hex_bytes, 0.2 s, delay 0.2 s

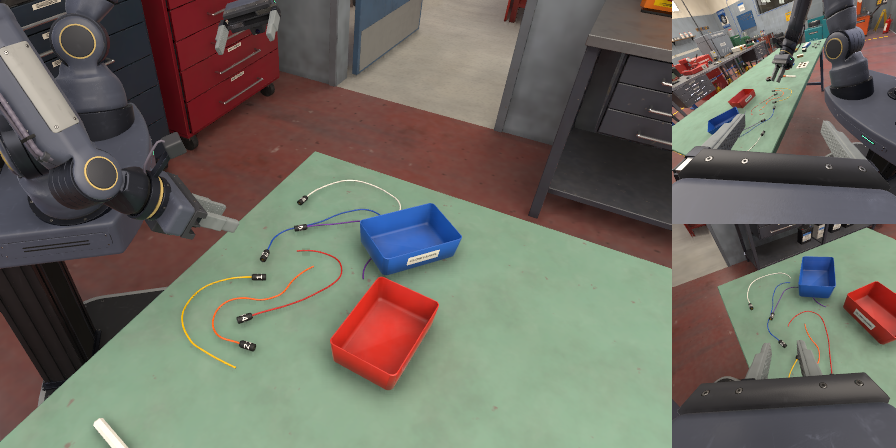R -167 535 628, 62 64 45, 58 1 -82, 36. L -182 427 1075, -5 29 -96, -93 33 14, 110. Camera 674, 2 66 75, 100 -2 0

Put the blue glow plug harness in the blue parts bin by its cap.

7E381C91D8DD70C6E4AB98047FF7FF800800800000
